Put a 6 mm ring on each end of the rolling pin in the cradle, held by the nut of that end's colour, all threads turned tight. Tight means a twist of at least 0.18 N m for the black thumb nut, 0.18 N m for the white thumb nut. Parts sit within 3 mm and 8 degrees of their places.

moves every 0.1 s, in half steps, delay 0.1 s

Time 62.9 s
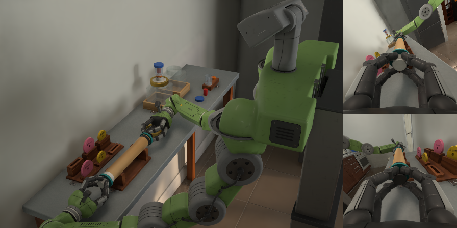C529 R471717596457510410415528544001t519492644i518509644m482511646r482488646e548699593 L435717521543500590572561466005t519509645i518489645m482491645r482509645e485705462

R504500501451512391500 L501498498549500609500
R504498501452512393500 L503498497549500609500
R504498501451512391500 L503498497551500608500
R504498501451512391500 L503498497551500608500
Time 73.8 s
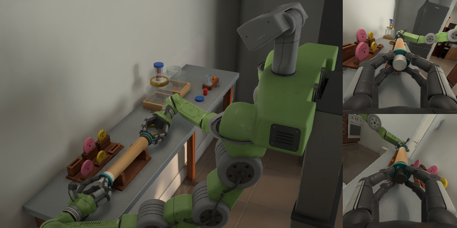C529 R471717596457511410428436527022t519481646i518519646m482519646r482481646e548703593 L436717521543500590584463460022t518519647i518481646m482481647r482519646e484702462

R501498498545488595500 L502498499452500402500
R504498499545488595500 L502498499453500403500
R502498499545488595500 L502498499455500403500
R502500499545488595500e497502503 L504498499455500403500e492484500
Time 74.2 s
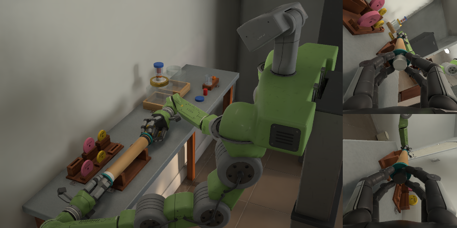C529 R472717596457511410481402497022t519481646i518519646m482519646r482481646e548706593 L435717521543500590540410481022t518519647i518481646m482481647r482519646e483697462

R502498499545488597500e497496503 L503498497455500403500e496494501
R502498499545490597500e501496502 L501498498455500403500e496494499
R501498498533492569500 L502498499466500429500
R503498497515496531500 L504498499484500467500
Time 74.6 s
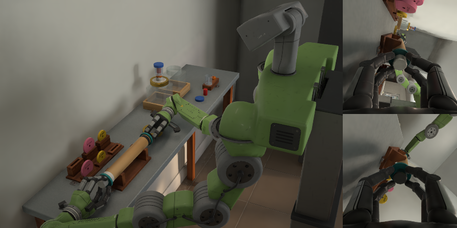C529 R471717596457511410552422466022t519481646i518519646m482519646r482481646e548706593 L436717521543500590467407516022t518519647i518481646m482481647r482519646e482694462

hold
hold
Rr500499500 Lt500499500m500501500
R502498499t500504500i500495500m500496500r500504500 Lt500495500i500505500m500505500r500495500
Lt500495500m500505500
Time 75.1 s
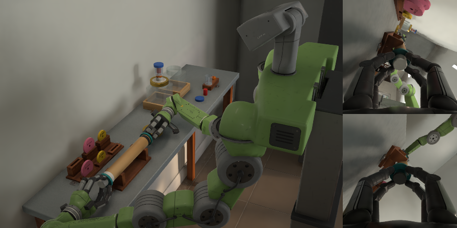C529 R472717596457511410554424464020t519482646i518518646m482518646r482481646e548706593 L436717521543500590463409518020t518518647i518482647m482482647r482518647e482694462

Rt500504500i500495500m500496500 Lt500495500i500505500m500505500r500495500
Rt500504500i500495500m500496500r500504500 Lt500495500i500505500m500505500r500495500
Rt500504500i500496500m500496500r500504500 L502500499t500497499i500504499m500504499r500497499
Ri500499500m500496500 Lt500494497i500508496m500508496r500493497
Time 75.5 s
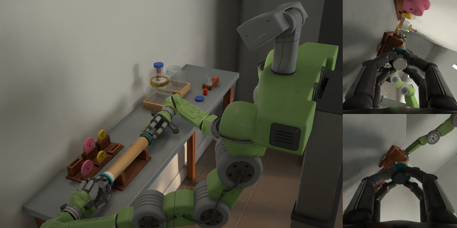C529 R472717596457511410554424465011t519487647i518513647m482514647r482486646e548706593 L436717521543500590464409517012t518514647i518486647m482487647r482513647e482694462

Rt500502499i500496498m500497498r500502499 Lm500507497
Rt500506497i500489495m500491496r500509496 Lt500494497i500507497m500507497r500493497
Rt500508497i500487495m500488495r500511496 Lt500493497i500508497m500508497r500492496
Rt500507497i500489496m500489496r500510496
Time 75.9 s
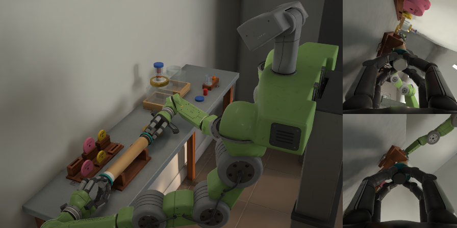C529 R472717596457511410554424465007t519489646i518511646m482512646r482488646e548706593 L436717521543500590464409517009t519513646i518488646m482489646r482511645e482694462

R502498501486504473500 L501498498512500528500t500492497i500510496m500509496r500490496
R502498501465508431500 L501498498534500571500t500491496i500511495m500510495r500489495
R502498501455510405500i500490496r500510496 L501498498545500597500t500490496i500513495m500511495r500487495
R501498502450512396500t499507497i500488495m500488495r500512495 L501500498550500604500i500513494r500488495
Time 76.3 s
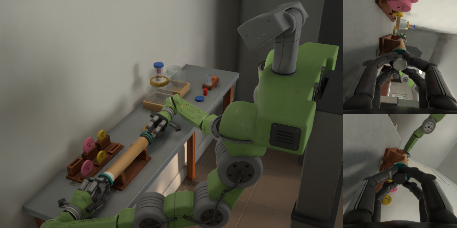C529 R472717596457510410524406478006t519489646i518511646m482512646r482488646e548705593 L436717521543500590497400502008t519512646i518488645m482490645r482511645e483696462

R502498501450514394500t499508496i500486494m500486494r500513494 L501498498550500606500t499491496
R502500501450512396500t499509496i500486493m500485493r500514494 L499498498550500606500m500511495
R502500501450512396500 L499498498550500606500
R502500501452512393500i500487494 L501498498550500606500
